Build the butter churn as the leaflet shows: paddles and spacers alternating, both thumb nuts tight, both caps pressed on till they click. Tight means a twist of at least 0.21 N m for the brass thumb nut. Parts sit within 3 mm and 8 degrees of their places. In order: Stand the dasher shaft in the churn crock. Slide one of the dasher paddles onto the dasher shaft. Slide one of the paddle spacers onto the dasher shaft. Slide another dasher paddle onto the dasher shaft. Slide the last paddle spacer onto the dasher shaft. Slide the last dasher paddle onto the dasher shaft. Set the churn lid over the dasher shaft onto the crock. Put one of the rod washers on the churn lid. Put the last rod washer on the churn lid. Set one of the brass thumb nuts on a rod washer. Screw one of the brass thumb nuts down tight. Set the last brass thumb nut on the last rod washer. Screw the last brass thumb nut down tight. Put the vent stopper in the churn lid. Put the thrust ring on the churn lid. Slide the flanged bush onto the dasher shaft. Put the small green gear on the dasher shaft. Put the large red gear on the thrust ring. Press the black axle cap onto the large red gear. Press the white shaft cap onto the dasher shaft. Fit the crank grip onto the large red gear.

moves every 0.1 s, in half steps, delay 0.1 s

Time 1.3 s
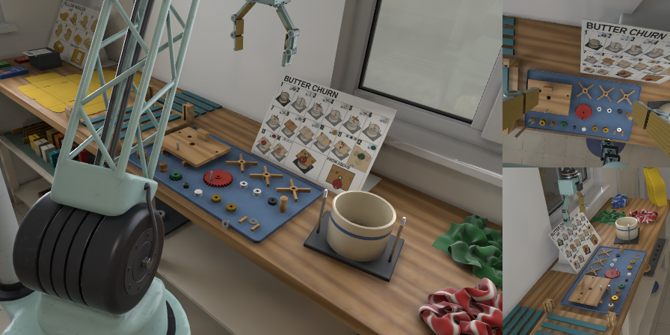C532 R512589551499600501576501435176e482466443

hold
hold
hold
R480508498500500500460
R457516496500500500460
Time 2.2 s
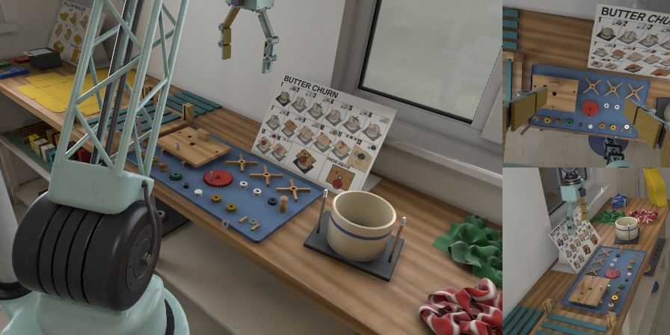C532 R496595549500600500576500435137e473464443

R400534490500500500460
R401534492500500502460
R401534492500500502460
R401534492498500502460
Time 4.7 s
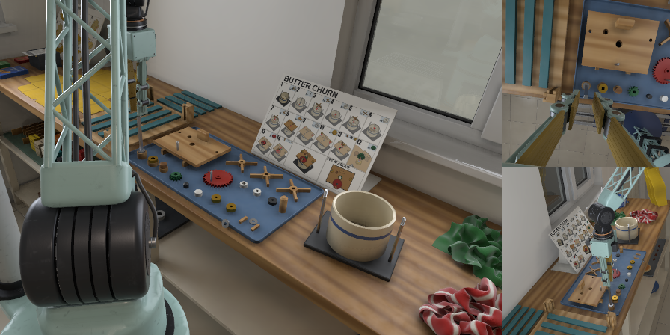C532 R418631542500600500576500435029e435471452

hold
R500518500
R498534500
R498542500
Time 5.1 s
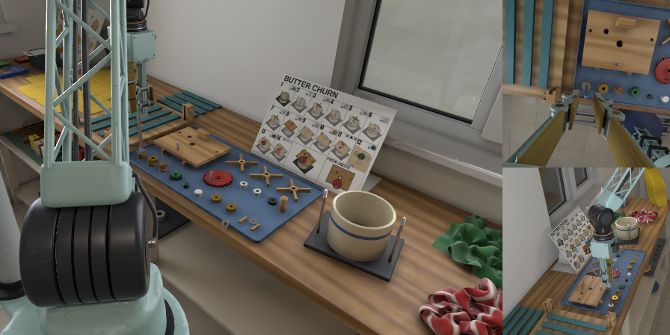C532 R418634542500600500576500435029e435473454

R500534498
R500524498
R500520500
R500516500
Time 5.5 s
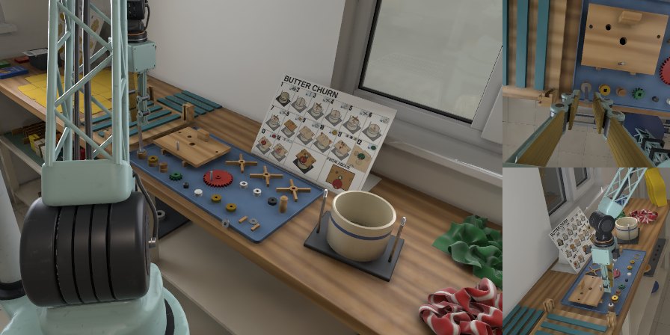C532 R418640542500600500576500435029e434476457

R502514500
hold
R500502500
hold
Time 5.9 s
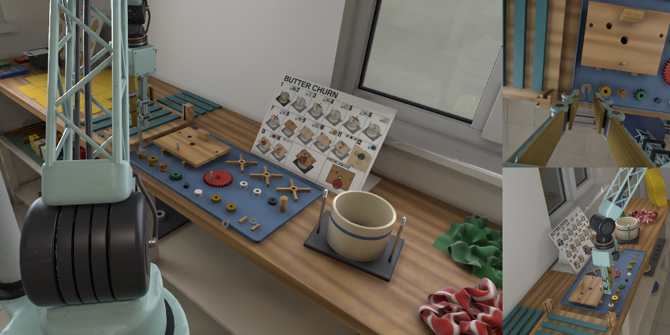C532 R418642542500600500576500435029e434477458

R500500500500500500471
hold
hold
hold
hold
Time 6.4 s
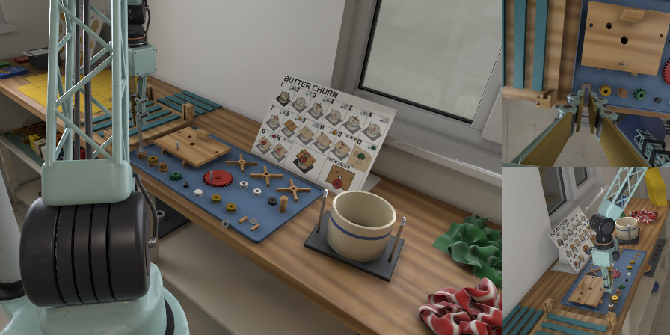C532 R418642542500600500576500435008e434477458

hold
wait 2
R500488500
R500478500
R500472500
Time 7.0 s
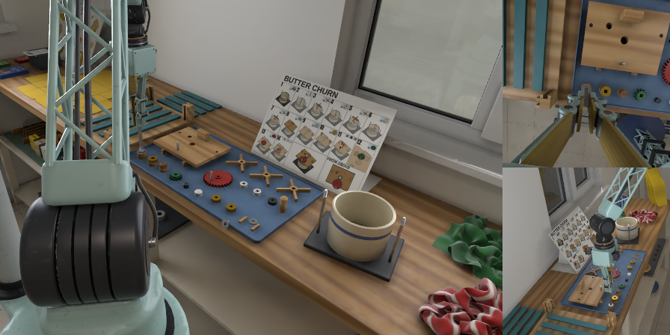C532 R418641542500600500576500435008e434475456

R500470500
R504460498
R513446491
R540442478500498500500
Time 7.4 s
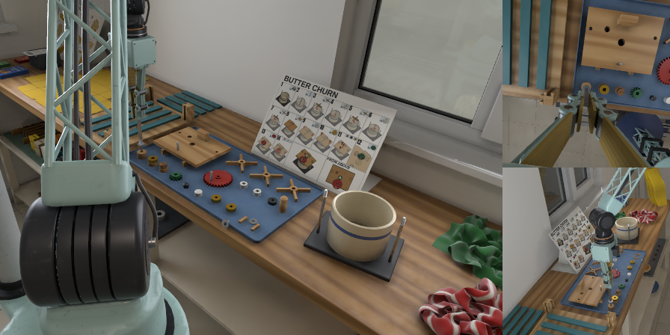C532 R419633542500600500576500435008e436471452

R566446461
R581460450498498500500
R589470447
R591480447496498496500
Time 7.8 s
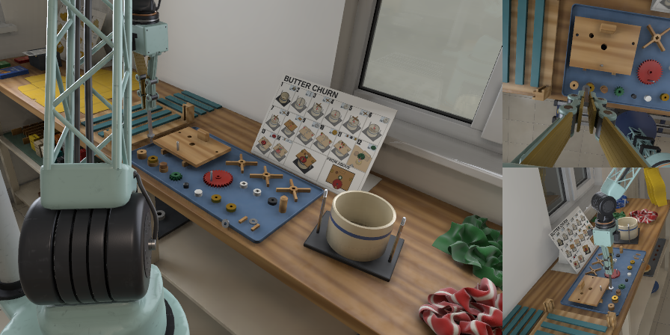C532 R433623533499600502577502436008e446461440

R593480444496496496500
R593480446
R593480446498496498500
R593480444
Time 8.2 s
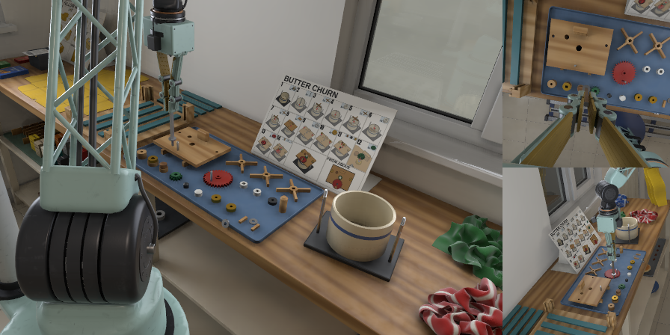C532 R453618522499600501578502438008e456455431

R593480444496496496500
R593480446
R593482448498498496500
R593482444498496496500
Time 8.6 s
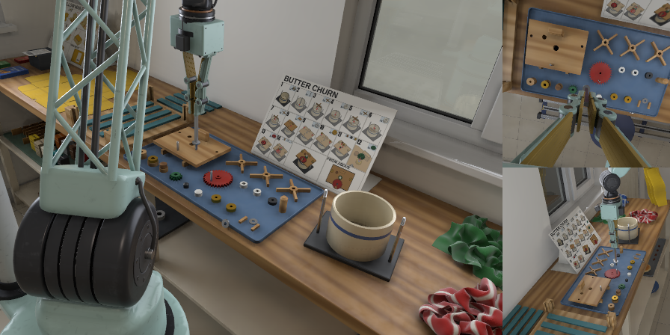C532 R473614510499600501580502440008e465450421

R593480444498496496500
R593480444496496496500
R593480446
R593482446498496496500
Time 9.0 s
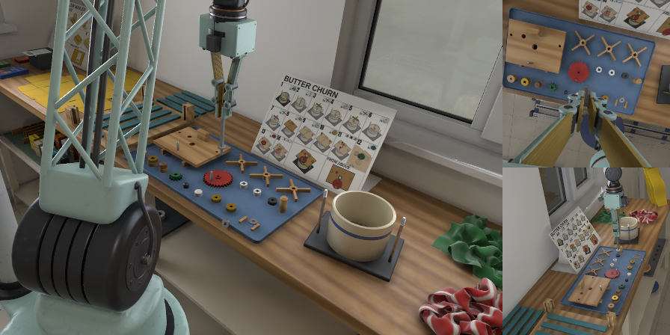C532 R493610498498600501582502442008e473446411

R593482446
R593480444498496496500
R593480446
R593480446496498496500
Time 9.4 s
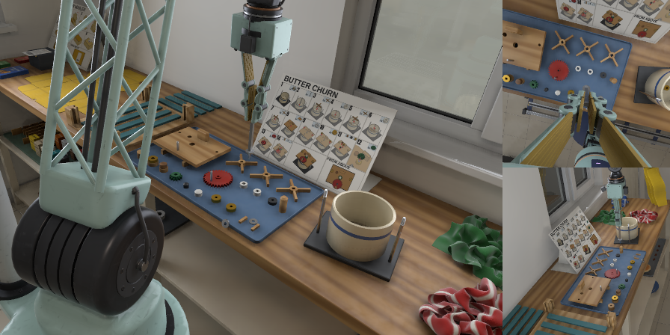C532 R513606487498600501583502445008e480444403

R593480446495496494500
R593482446
R593484446498498496500
R595486446498496496500
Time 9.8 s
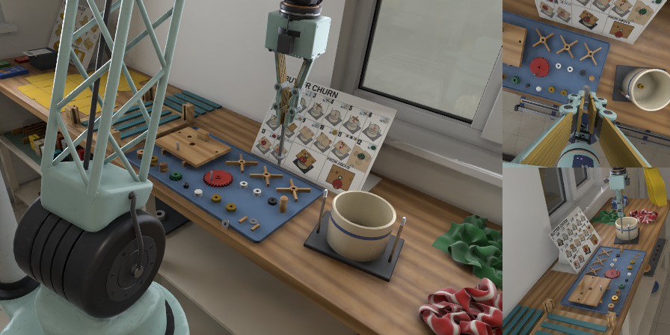C532 R533602475499600501584501446008e486443396

R597488444
R595492444498498496500
R595494444498498496500
R595498446495498494500
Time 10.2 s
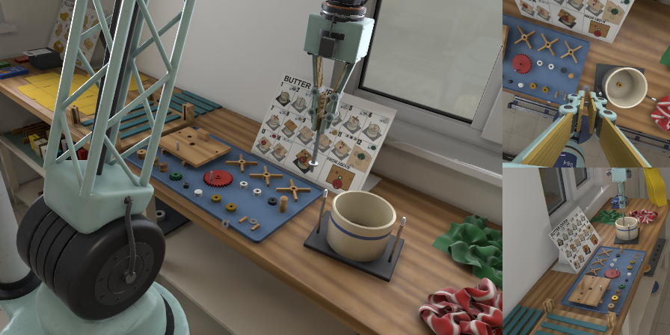C532 R551599465498600501586502448008e492443392

R595502446495498494500
R591512449498496496500
R584522451
R561536464
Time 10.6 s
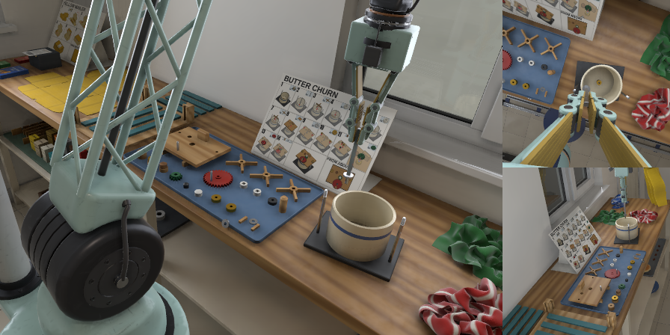C532 R573600452498600501587502450008e504446389

R538546480
R517542492
R504532498
R500516500
